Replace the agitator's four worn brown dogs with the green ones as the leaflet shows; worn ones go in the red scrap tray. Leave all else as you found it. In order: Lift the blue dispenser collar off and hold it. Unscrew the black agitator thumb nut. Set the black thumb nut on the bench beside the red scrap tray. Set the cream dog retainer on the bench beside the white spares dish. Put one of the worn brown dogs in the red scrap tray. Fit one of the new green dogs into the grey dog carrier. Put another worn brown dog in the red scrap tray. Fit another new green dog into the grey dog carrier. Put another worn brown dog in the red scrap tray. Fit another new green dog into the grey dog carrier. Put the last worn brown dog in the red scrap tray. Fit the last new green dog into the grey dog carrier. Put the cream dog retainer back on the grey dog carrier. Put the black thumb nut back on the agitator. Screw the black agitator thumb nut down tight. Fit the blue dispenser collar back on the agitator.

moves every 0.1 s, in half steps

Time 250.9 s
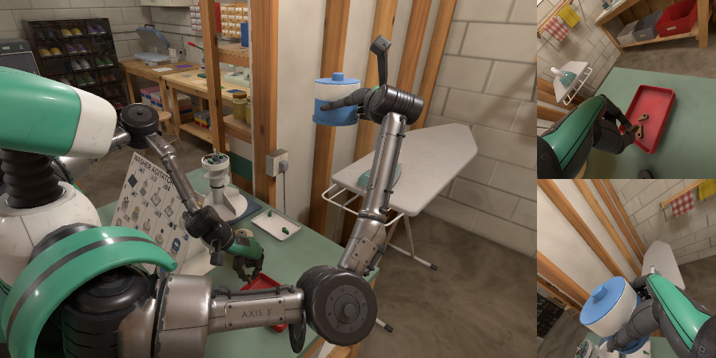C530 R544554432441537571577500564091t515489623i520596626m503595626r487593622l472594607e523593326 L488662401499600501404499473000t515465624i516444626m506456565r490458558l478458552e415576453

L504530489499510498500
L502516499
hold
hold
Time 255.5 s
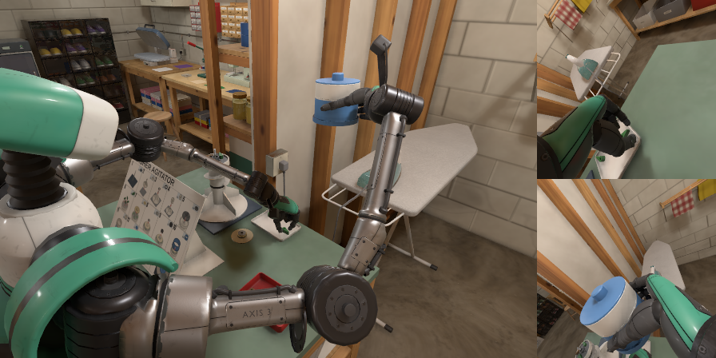C530 R545554432441537571577500564091t515489623i520596626m503595626r487593622l472594607e523593326 L515665458494599513407500464009t515470624i515437626m506456574r490460566l478461559e415586453

L506500588506492501500e503506498
L504512569506494501500
L503524548
L502532526503498500500
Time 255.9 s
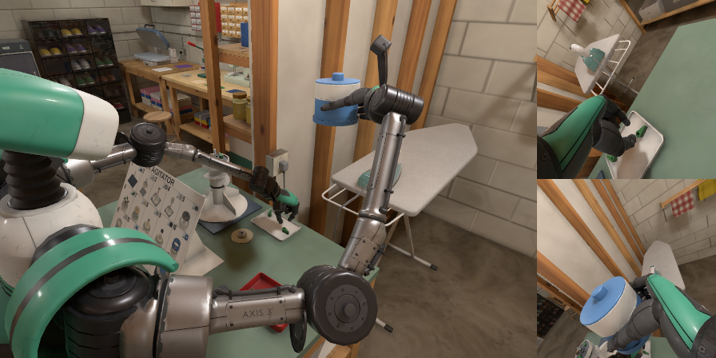C530 R545554432441537571577500564091t515489623i520596626m503595626r487593622l472594607e523593326 L515668471493599515408500461009t515470624i515437626m506456574r490460566l478461559e417589452

L500528510
L498516501
hold
hold
hold
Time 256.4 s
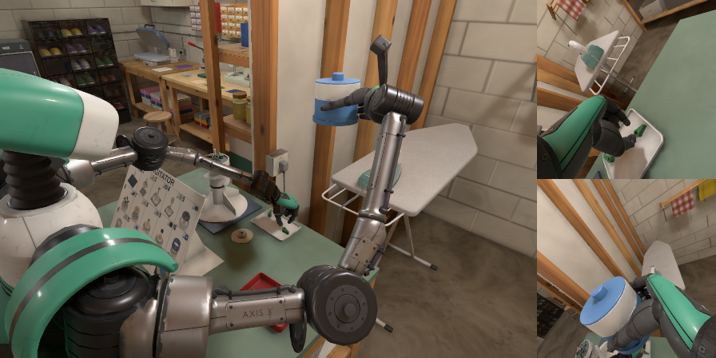C530 R545554432441537571577500564091t515489623i520596626m503595626r487593622l472594607e523593326 L515672473493598516408500460009t515470624i515437626m506456574r490460566l478461559e417591451

hold
L503512500500496500500
L503526500500494500500
L502528499500496500500
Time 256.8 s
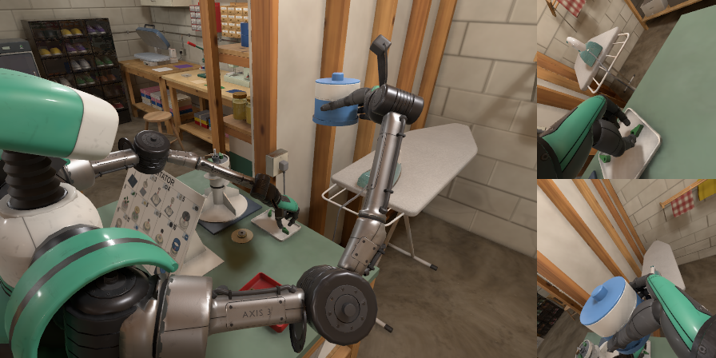C530 R545554432441537571577500564091t515489623i520596626m503595626r487593622l472594607e523593326 L515675473492598516409500458009t515470624i515437626m506456574r490460566l478461559e419593450

L500522500
L500520500499498498500
L500518500
hold
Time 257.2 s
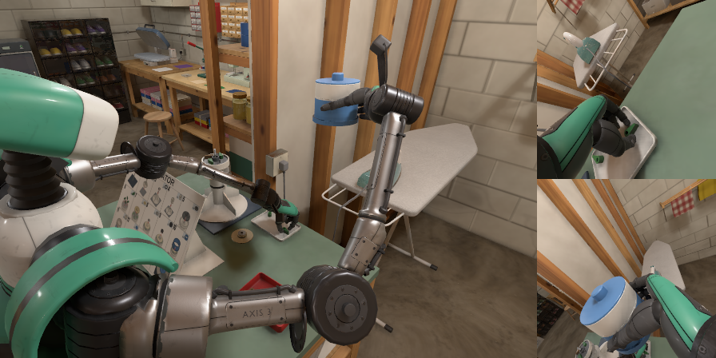C530 R545554432441537571577500564091t515489623i520596626m503595626r487593622l472594607e523593326 L516680473493599515410500457009t515470624i515437626m506456574r490460566l478461559e420597449

hold
L498500501
Lt500498500i500504500
Lt500496500i501506500
Li501506500
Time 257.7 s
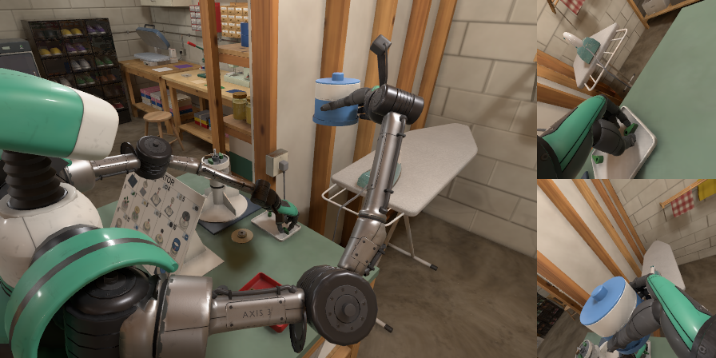C530 R545554432441537571577500564091t515489623i520596626m503595626r487593622l472594607e523593326 L516680473493599515410500457004t515467624i516440626m506456574r490460566l478461559e420597449

Lt500496500i501507499
Lt500496500i501506499
Rm502488499r500496501 Lt500501500i500502499
Lt501496498i501505498m500500499r500499499l501499500
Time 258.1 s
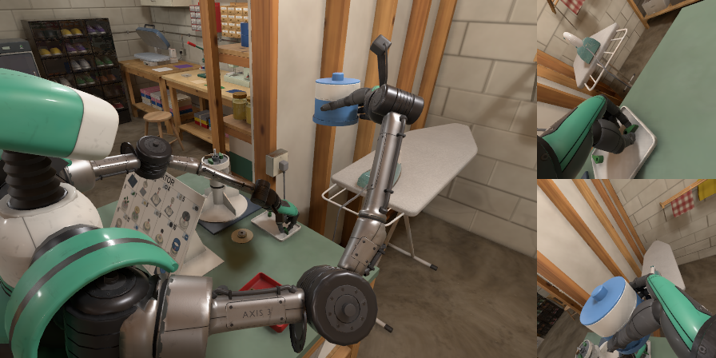C530 R545554432441537571577500564091t515489623i520596626m504595626r487593622l472594607e523593326 L516680473493599515410500457002t515467625i516443626m506456574r490460566l478461559e420597449

Lt501493498i501507498m500500497r500500497l501499498
Rr500497500 Lt501495499i501504499
Lm500500497r500500497l500500497
Lm500500497r500500497
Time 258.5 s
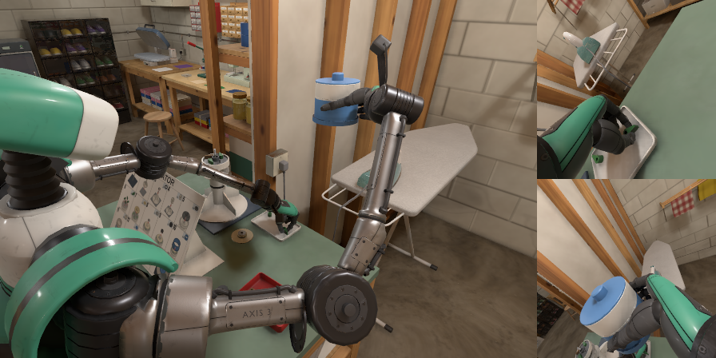C530 R545554432441537571577500564091t515489623i520596626m504595626r487593622l472594607e523593326 L516680473493599515410500457001t515466624i516444625m507456571r490460563l479461556e420597449

Li500503499m500500497r500499498l500499498
Lr500499498
L500498500
L500484500
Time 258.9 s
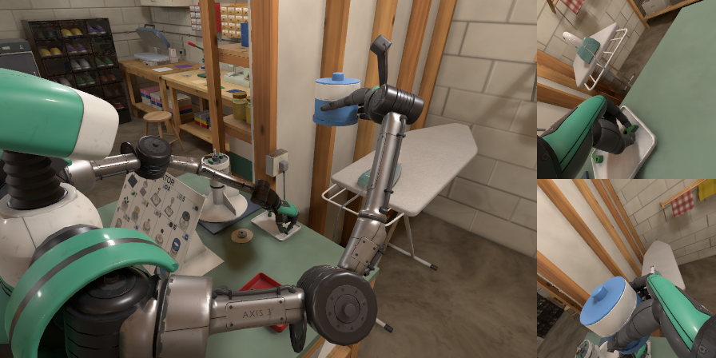C530 R545554432441537571577500564091t514489623i520596626m504595626r487593622l472594607e523593326 L516680473493599515410500457001t515466624i516444625m507456569r490459561l479460555e420597449

L500468500e498476507
L497454500e496466511
L496444501
L488434507500490500500
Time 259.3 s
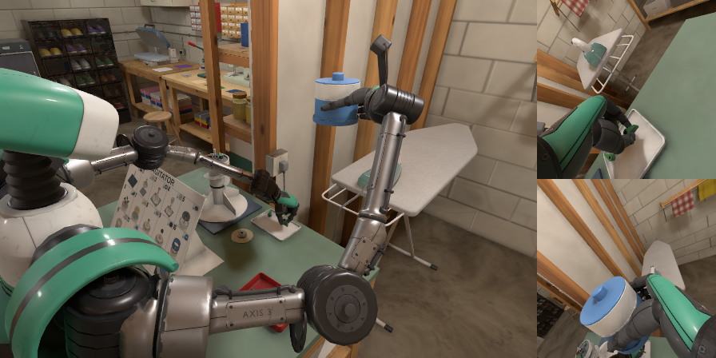C530 R545554432441537571577500564091t514489623i520596626m504595626r487593622l472594607e523593326 L515669473493599515410500456001t515466624i516444625m507456569r490459561l479459555e418591451

L475428516500478500500
L461426524500466500500
Rt502535504 L448424531501458502500e470448517
L442424536500454503500i501504499m500500499e471450514
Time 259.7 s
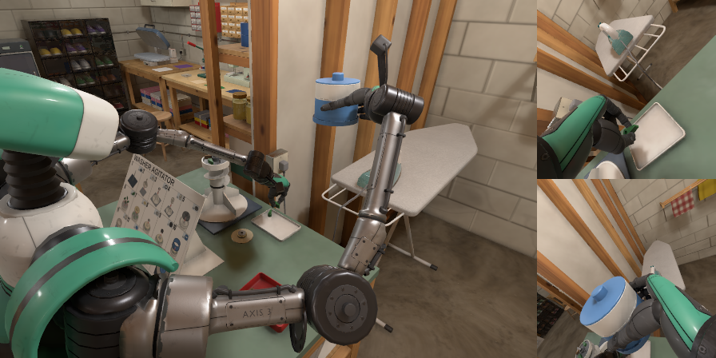C530 R545554432441537571577500564091t515489623i520596626m504595626r487593622l472594607e523593326 L507655478490599514422501437001t515466624i516444625m507456569r490459561l479459555e412581455

L439424535498452501500t501494498i501506498l500500499e470454513
L436428538500450500500t501493498m500500498r500499499e468458511
L435430541501450502500t501492498i501507498m500500498r500499498l500500498e470460507
L434434542500452503500m500500498
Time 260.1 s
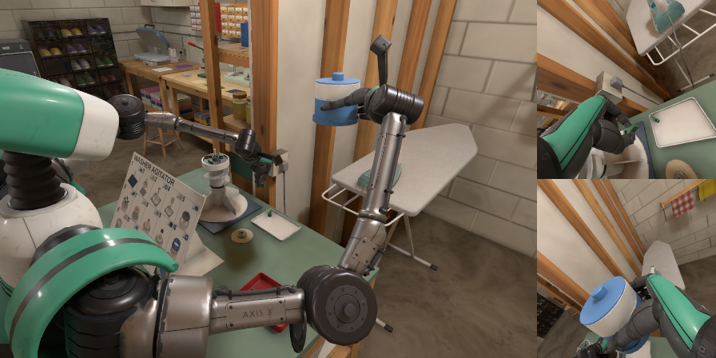C530 R545554432441537571577500564091t515489623i520596626m504595626r487593622l472594607e523594326 L492637487486599509454501411001t515465624i516444626m507456567r490458559l478459553e404571458

L431436541498452501500m500500498r500499498
L429438543498450501500t501493498l500499499
L428438544500450503500
L429438545500452503500e477472500
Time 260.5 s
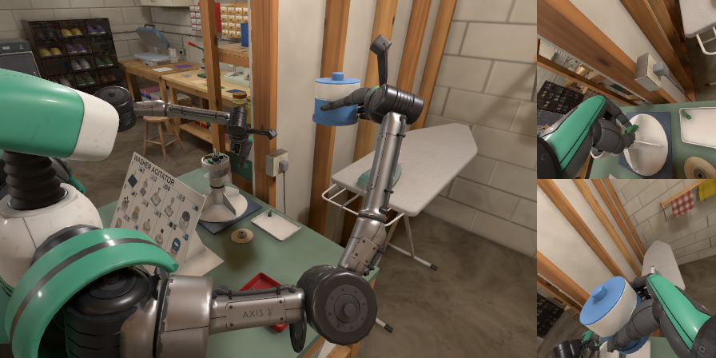C530 R545554432441537571577500564091t515489623i520596626m504595626r487593622l472594607e523594326 L478626495484599503484500401000t515465624i516444626m507456565r490458558l478459552e398566459

L429440545500452500500e479470498
L431442541500454500500e480478500
L436450538500456503500
L448470534500464503500
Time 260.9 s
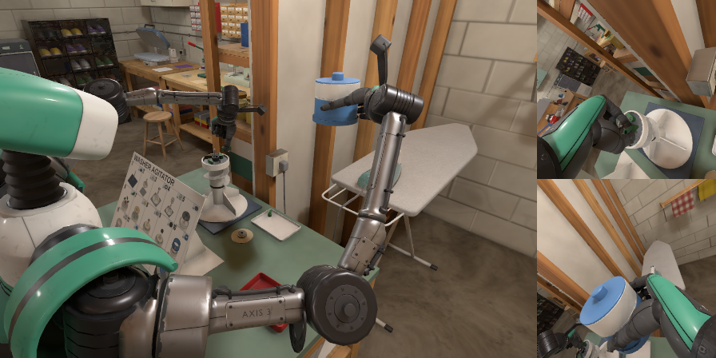C530 R544554432441537571577500564091t515489623i520596626m504595626r487593622l472594607e523593326 L462613504484599497521500402000t515465624i516444626m507456565r490457558l478458552e393561459

L461498524498474501500
L478526514500484500500t501494498i501506498
L494542505t501496499i501504499m500500501l501501501
L500540500501500502500r500501501
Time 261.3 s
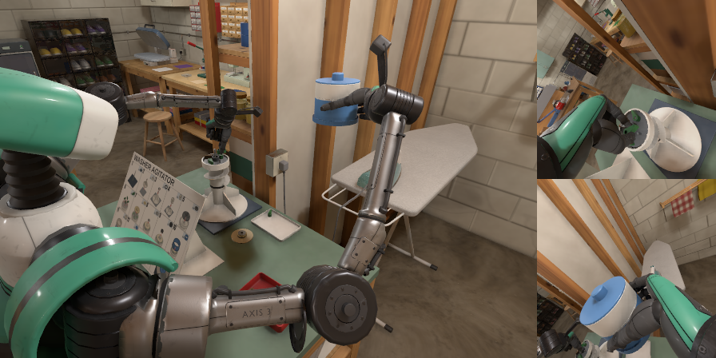C530 R545554432441537571577500564091t515489623i520596626m504595626r487593622l472594607e523593326 L458617507484599495531500405001t515465624i516444626m507456565r490457558l478459552e392563460

L499530498i500504499m500500502r500501502l501501502
L499514498
hold
hold
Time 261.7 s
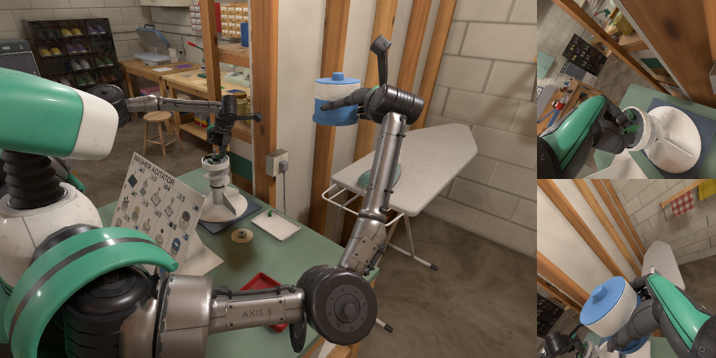C530 R545554432441537571577500564091t515489623i520596626m504595626r487593622l472594607e523593326 L458622506484599495530500405001t515466624i516443626m507456567r490458560l479460554e392565461

L500500500
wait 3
L500502503
L501504504
Rm500488499r500496500 L501506502
L502508499
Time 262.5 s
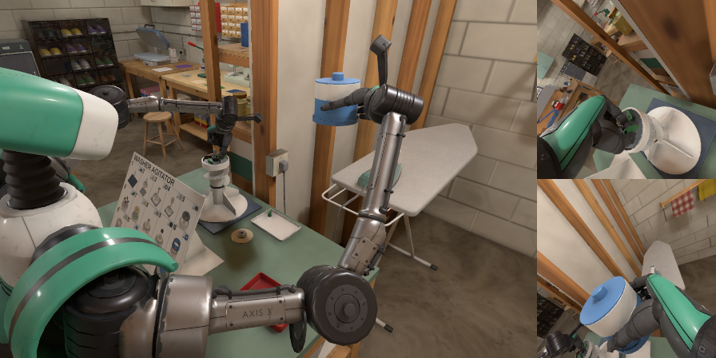C530 R545554432441537571577500564091t515489623i520596626m504595626r487593622l472594607e523593326 L459623507484599495530500405001t515466624i516443626m507456567r490458560l479460554e393566461

L499508498
L499506498
L500504500
hold
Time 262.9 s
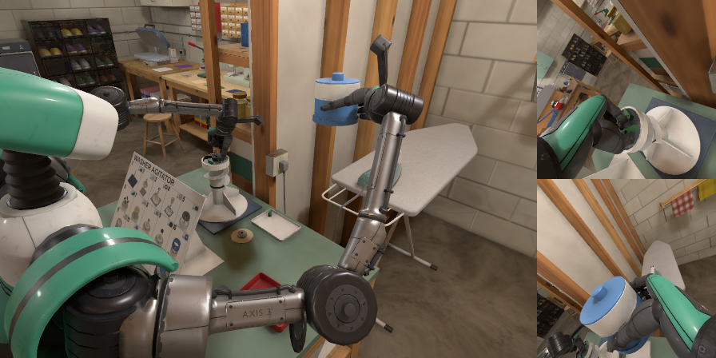C530 R545554432441537571577500564091t515489623i520596626m503595626r487593622l472594607e523593326 L459624507484599495530500405001t515466624i516443626m507456567r490458560l479460554e393566461

hold
hold
hold
hold
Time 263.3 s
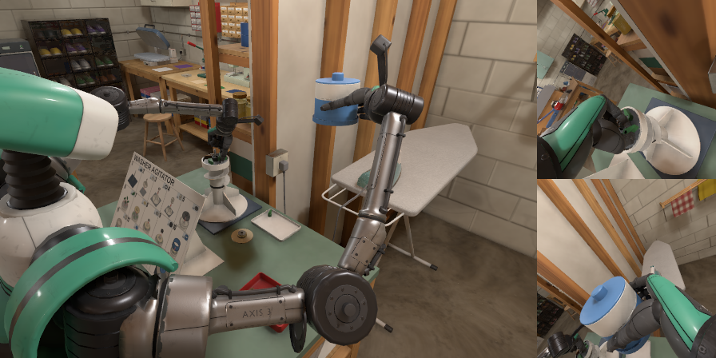C530 R545554432441537571577500564091t515489623i520596626m503595626r487593622l472594607e523593326 L459624507484599495530500405001t515465624i516443626m507456567r490458560l479460554e393566461

L499506498
L499512498t500497499i500504499m500500501e504498499
Lt500499500i500501500
L500500500t500501500i500499500m500500499
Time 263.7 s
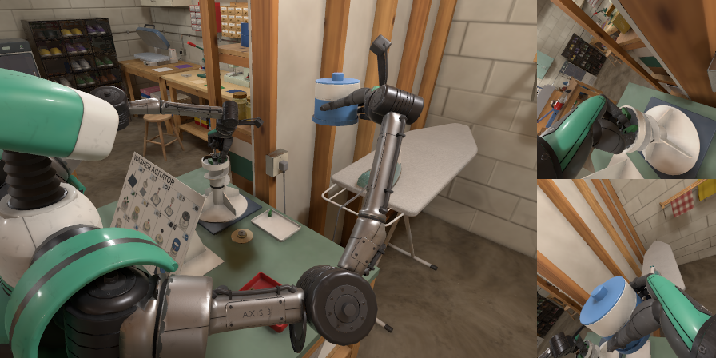C530 R545554432441537571577500564091t515489623i520596626m503595626r487593622l472594607e523594326 L459626507483598495530500405001t515466624i516443626m507456568r490458560l479460554e393566461

Lt500502500i500499500m500500499
Lt501502500i500498500
Lt501503500i500497500
Lt500506500i499494499m500500501r500500501l500500501
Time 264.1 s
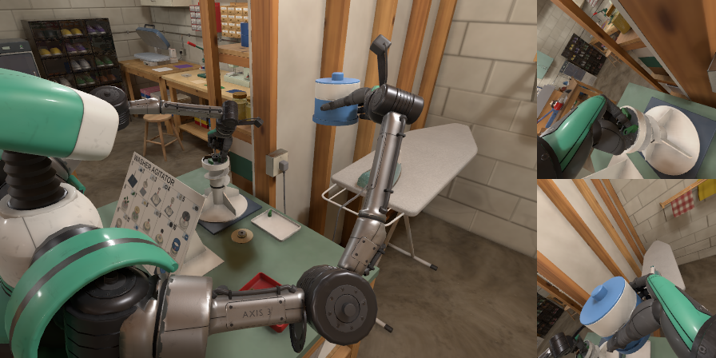C530 R545554432441537571577500564091t515489623i520596626m503595626r487593622l472594607e523593326 L459626507484599495530500405004t515467624i516441626m507456567r490458560l479460554e393566461

Lt500506500m500500502r500500502l500501502
Lt500506500m500499503r499500503l500501504
Lt501506501i500499500m499499503r499500503l500501504
Lm499500502l500501502
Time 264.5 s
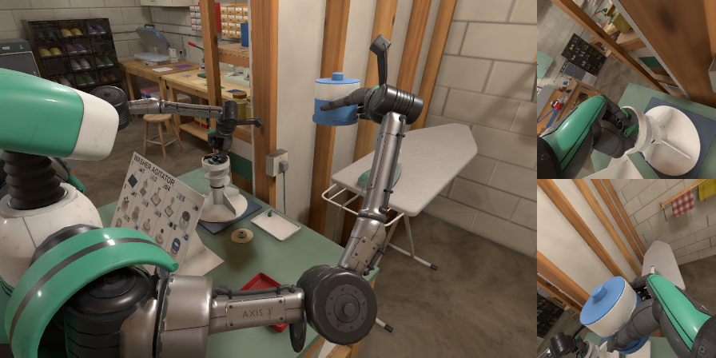C530 R544554432441537571577500564091t515489623i520596626m503595626r487593622l472594607e523593326 L459626507484599495530500405010t515470623i515436625m507455570r490459563l479461558e393566461

Lt501506501m500500502r500500502l500500502
Lt501506501m500500502
Lm500500502
Rt500535504 Lr500501501
Lm500500501
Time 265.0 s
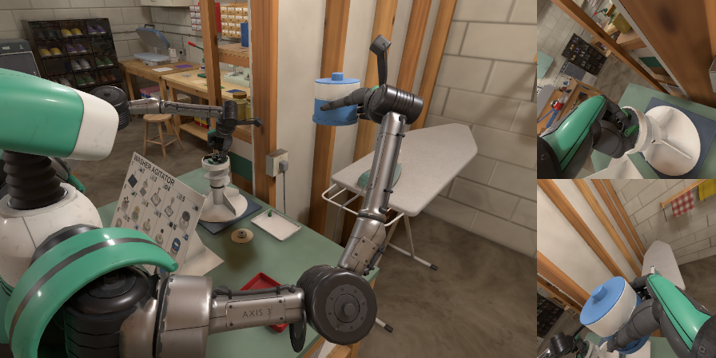C530 R544554432441537571577500564091t515489623i520596626m503595626r487593622l472594607e523593326 L459626507484599495530500405010t515471624i515436625m506455572r490459565l478461560e393566461

L500490497t501506502m500501501
L500478497
L500466497t501503501m500501501
L500458500t500495499m500500501
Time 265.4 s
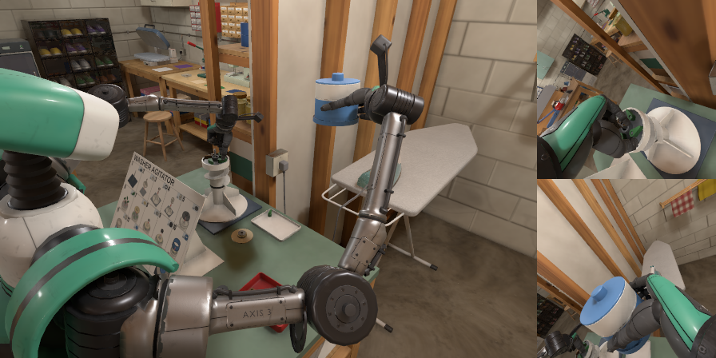C530 R545554432441537571577500564091t515489623i520596626m503595626r487593622l472594607e523593326 L459621507484599495530500405015t515477625i515436625m506456574r490459566l478461560e393565461

L498448501t500494499
L492442503499500498500t500493499i500502500
L469452516503504490500i500503499
L448468527506510481500t500493498i501507498m500500497r500500497l501500497e410484513
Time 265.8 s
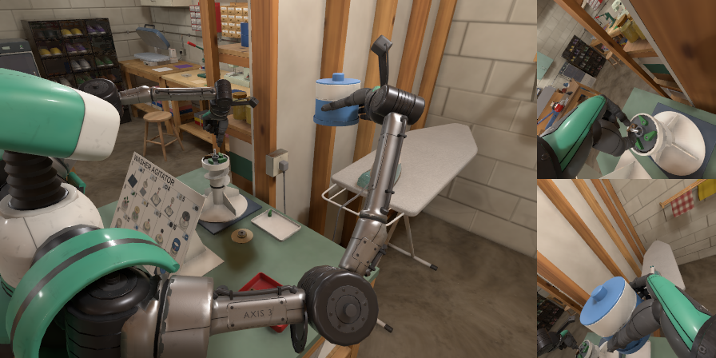C530 R545554432441537571577500564091t515489623i520596626m503595626r487593622l472594607e523593326 L455610509488599497528500404007t516469624i516439625m506456574r490459566l478461560e388561461

L438492531504512479500t499500500i500501500m500500501r500500501l501500500e398500514
L446514528503510480500t500497499i500503499m500500499r501500500l501500499e411516511
L468536517503506488500t500496499i500503499m500500497r500500498l500499498
L488546507t500501500i500499500m500500501r500500501l500500501
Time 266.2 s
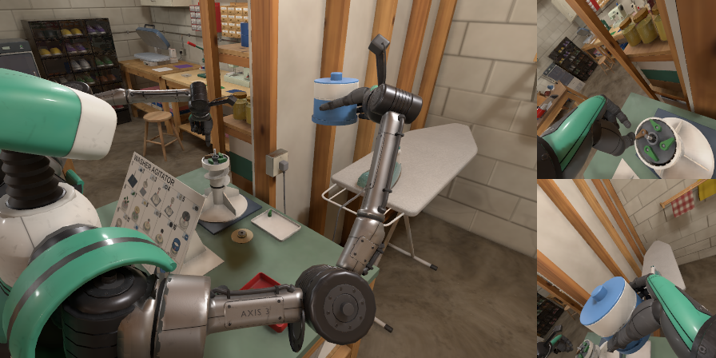C530 R544554432441537571577500564091t515489623i520596626m503595626r487593622l472594607e523593326 L446615514500600500522500402001t515465623i516443624m506456571r490459564l479460557e370563463

L500542503500500500500t500498500i500501500m500501500r499500500l500500501
L502532499t500498500i500502500m500500498r500499498l500500498
L499516498m500500497r500500497l501500497
Lt499503501i499496501m500500502r500500502l500500501
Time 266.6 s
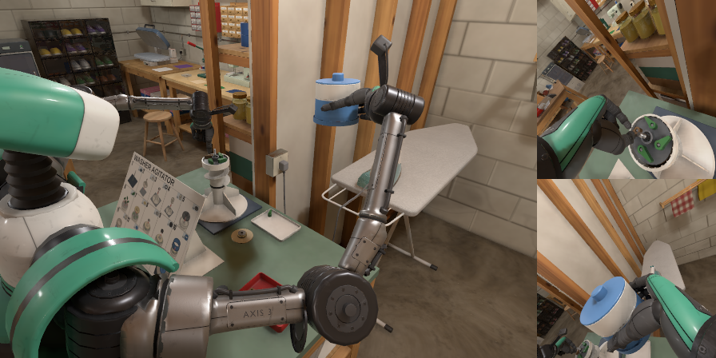C530 R545554432441537571577500564091t515489623i520596626m503595626r487593622l472594607e523593326 L446620514500600500522500402000t516464623i516444624m507456570r490459562l479461556e370566464

Lm500500502r500501503l500500502
Lm500500502r500500502l500500502
Lm500500501r500500501l500500501
hold
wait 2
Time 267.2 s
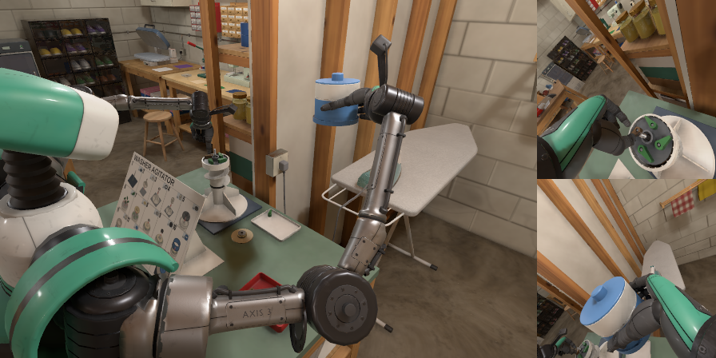C530 R545554432441537571577500564091t515489623i520596626m503595626r487593622l472594607e523593326 L446620514500600500522500402005t514468624i515439625m507457574r490460566l478461559e370566464

L499508498
L499518498
L500520500t501500500
L500516500
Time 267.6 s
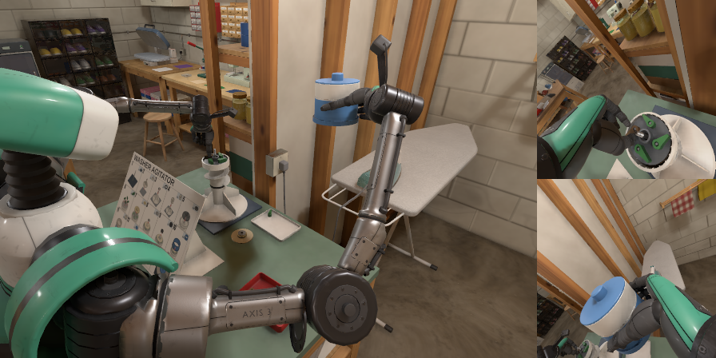C530 R545554432441537571577500564091t515489623i520596626m503595626r487593622l472594607e523593326 L446624514500600500522500402005t515468624i515439625m507457574r490460566l478461559e370567464

L499514498
L499514498
hold
hold
